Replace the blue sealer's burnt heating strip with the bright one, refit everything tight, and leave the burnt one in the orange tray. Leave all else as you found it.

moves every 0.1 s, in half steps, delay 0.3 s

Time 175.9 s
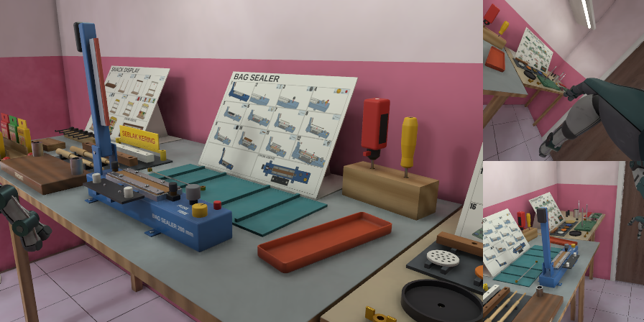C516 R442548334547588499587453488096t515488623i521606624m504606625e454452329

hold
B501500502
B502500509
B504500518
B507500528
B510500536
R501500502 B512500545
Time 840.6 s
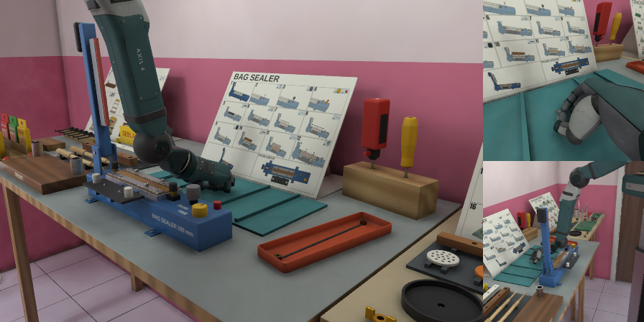C516 R482587489498575567600502500000t518536606i519555607m507543573e436464434

Rt500503501i500497501m500500504
hold
Rt500504501
Rt500504500i500499500
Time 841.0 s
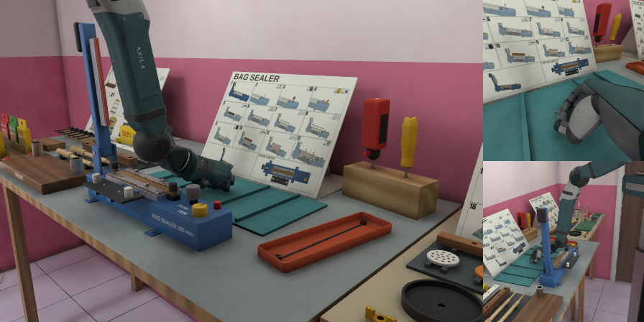C516 R482586489498575567600502500000t518537605i519553607m506543569e436463434

Rt500501499i501498499
Rt500502498i501497498m500500498
Rm500500497
hold
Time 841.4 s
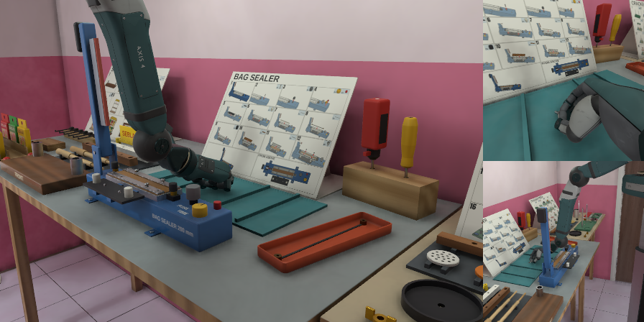C516 R482586489498575567600502500000t518540607i519552608m507543574e436463434

Rt500500499i500500499m500500499
Rt500495501i499506500m500500502
Rt500492500i499510500m499500503
Rt500493501i498510501
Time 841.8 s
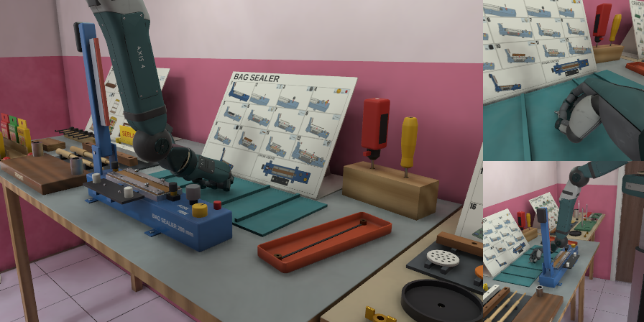C516 R482586489498575567600502500000t518540606i520551608m507543571e436463434

Ri499506500
Rt500498500
hold
hold
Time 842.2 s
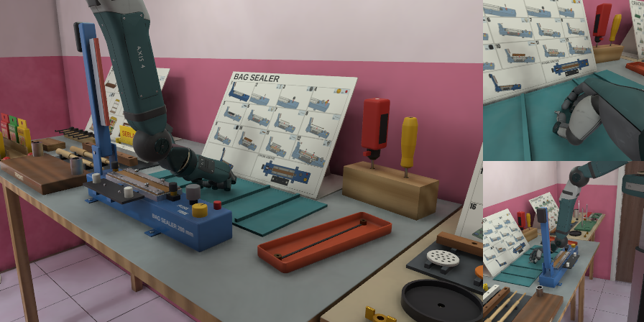C516 R482586489498575567600502500005t517533607i518562608m506543574e436463434

hold
hold
hold
hold
R502500499
hold
hold
hold
Rt500497500i499503500
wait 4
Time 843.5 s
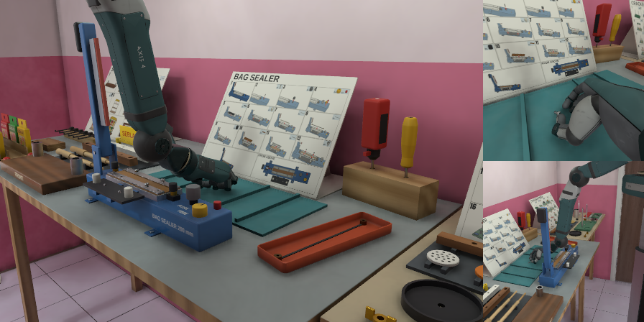C516 R482586488498575567600502500007t517531606i518563608m506543574e436463434

hold
R501500506502500499500
R501500513504500500500
R501502513504500500500
hold
R500504500
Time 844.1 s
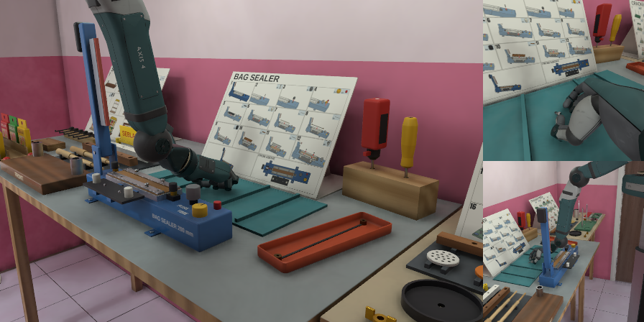C516 R482586490498574568600502500010t518529606i517565608m506543574e436464434

R499504498
R499504498500500500500
hold
hold
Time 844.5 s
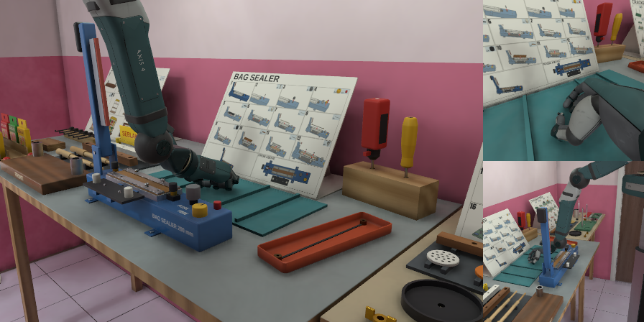C516 R483586490499573568600502500010t518529606i517565608m506543574e435465434

hold
R501500502
R500500504
R500500504
hold
R501502502
